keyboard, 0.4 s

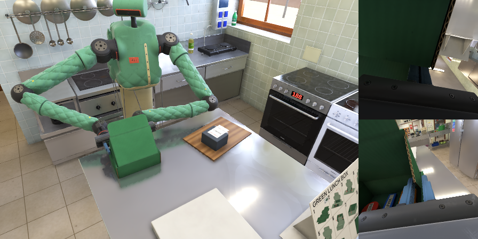R -347 829 907, 51 11 -85, -86 -2 -52, 17. L -147 830 1007, 46 11 -88, 89 -3 46, 2. Base. Camera 938, 1 57 82, 100 -1 0

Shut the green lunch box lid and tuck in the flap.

R> a43 r23 w41 i2 j6 L> x2
